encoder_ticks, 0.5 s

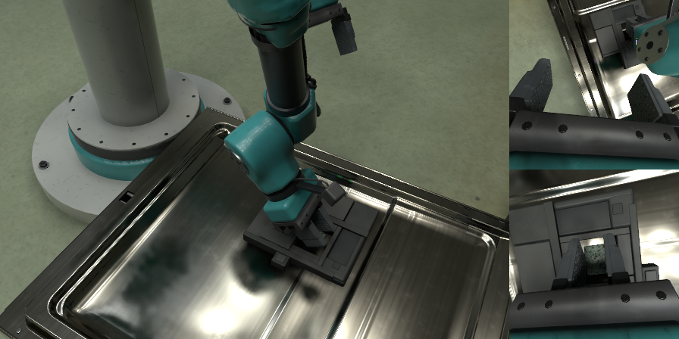R joints 25 115 62 6 -42 151, 519 -260 37, 61 -10 -79, -16 -99 0, 25. L joints -17 102 101 4 -54 151, 454 -60 244, 50 -38 -78, -61 -80 0, 94. Camera 578 -712 681, -24 63 -74, 94 34 -1
2330,3359,2754,2118,1568,3770,25,1852,3209,3202,2097,1434,3765,94

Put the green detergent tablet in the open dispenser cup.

2334,3379,2716,2121,1584,3768,21,1852,3209,3202,2097,1434,3765,94
